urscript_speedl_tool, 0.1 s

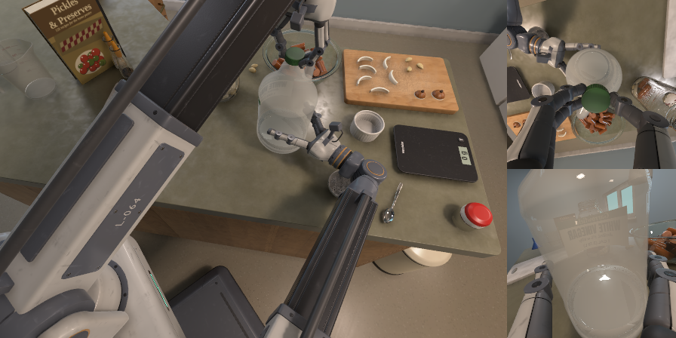R 104 568 444, -74 0 68, 67 16 73, 126, tips 0 -66 150, 12 80 144, -12 83 141. L 97 374 465, 0 100 0, -91 0 41, 31, tips 0 32 145, 12 -15 146, -12 -17 146. Camera 667, 1 88 47, 100 -1 0

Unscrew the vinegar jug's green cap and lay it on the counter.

speedl(in_tool([0.000, 0.000, 0.000, 0.00, 0.00, 0.00]), a=5) # right
rq_move(21) # right
set_thumb([0.000, 0.000, 0.000]) # right
set_index([0.000, 0.000, 0.000]) # right
set_middle([0.000, 0.000, 0.000]) # right
speedl(in_tool([-0.014, -0.001, -0.002, -0.01, -0.03, -1.92]), a=5) # left
rq_move(222) # left
set_thumb([0.000, 0.000, 0.000]) # left
set_index([0.000, 0.000, 0.000]) # left
set_middle([0.000, 0.000, 0.000]) # left
